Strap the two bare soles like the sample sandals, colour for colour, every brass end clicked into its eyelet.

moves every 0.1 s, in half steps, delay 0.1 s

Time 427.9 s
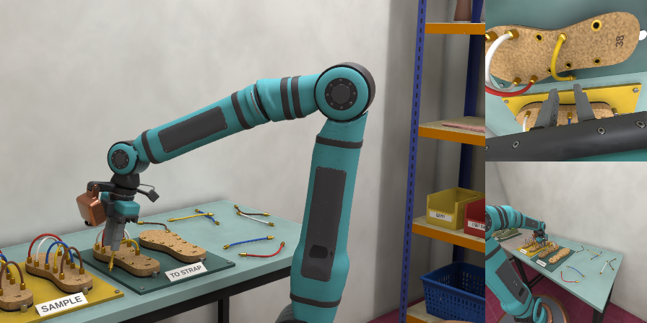C512 R420639639477597494572513432024

hold
R501498499500498500500
hold
hold
R500504503496496496500
R498512504488490489500
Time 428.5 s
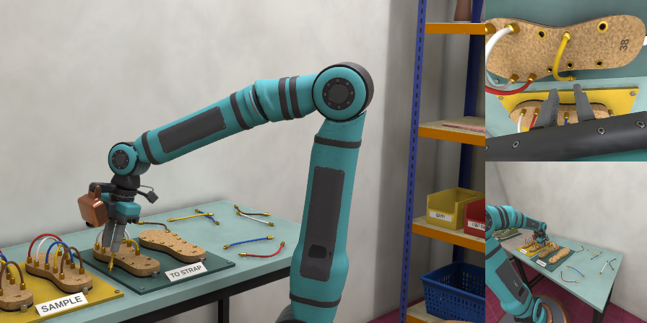C512 R420640639477597493574512434024

R497522505473476476500
R498528501457464463500
R501534494450456453500
R504536489450456450500
R506534484462466460500
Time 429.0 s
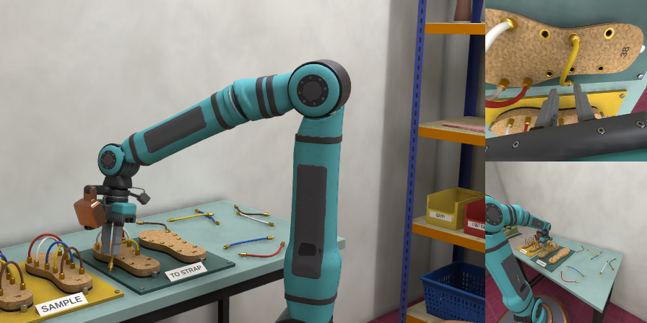C512 R419645639503595468585481451024

R507530484
R507522487
hold
R505506496
R504502498500500500476
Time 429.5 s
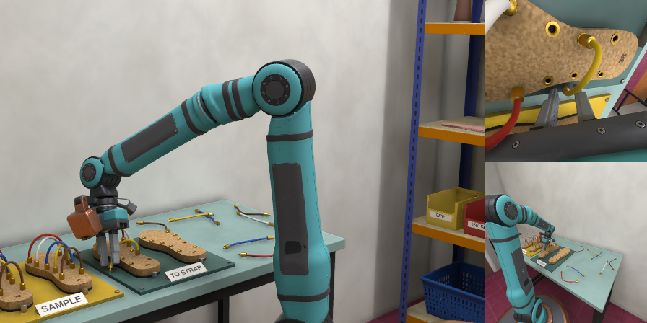C512 R420650637516590460586467461024

hold
hold
hold
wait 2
R503494501502500499500
R501488502506500499500
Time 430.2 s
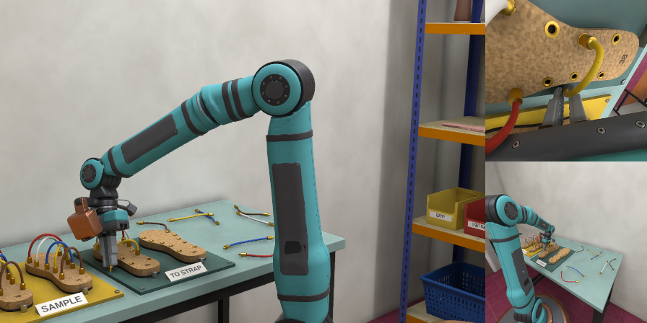C512 R420650637516590460586467461010

R500472504518506501500
R498460505530516499500
R500454509538540496500
R502458513539566494500
R501468518536588491500
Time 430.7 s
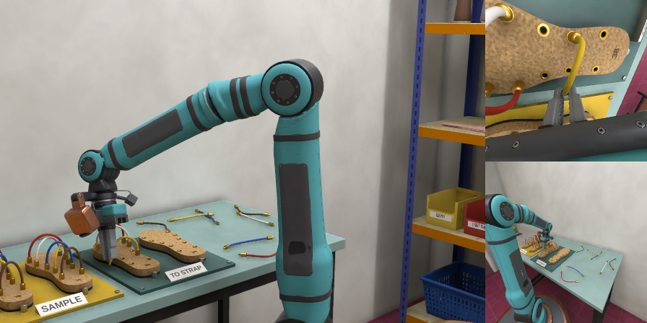C512 R420644639512596475574474438010

R501474519533600488500
R502480520529604487500
R502482520525606484500
R502484520520608481500
R502486518517608479500
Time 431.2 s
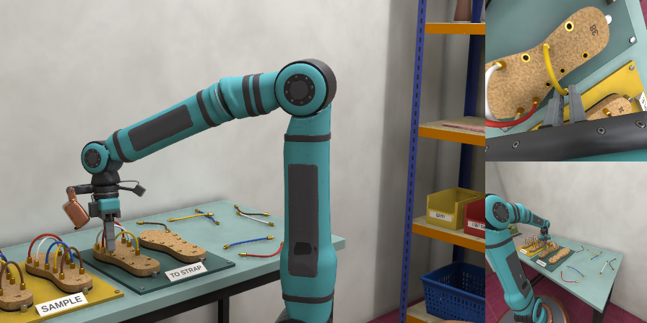C512 R420640642509598485523483404010

R502486519512608476500
R502486518508608475500
R503486520504608474500
R502486520502608473500
R501488521498608471500
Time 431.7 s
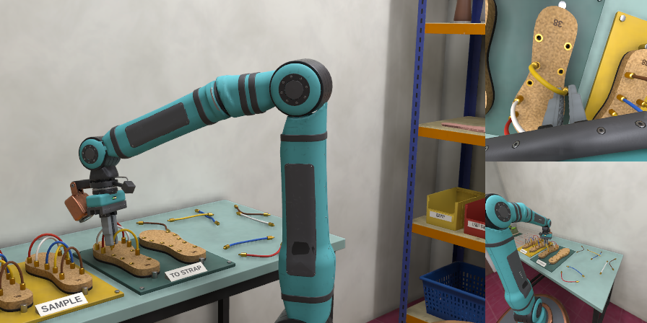C512 R420638646514597482452491413010

R502494520494604472500
R501504514491592474500
R501514507490576479500
R503516502491550485500
R502514501493530489500
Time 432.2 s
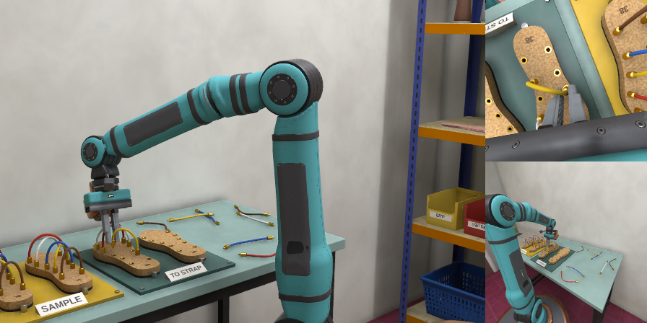C512 R420640648515593468411499455010

R502508501
hold
hold
hold
R503504499505500502500
R503508499509500504500
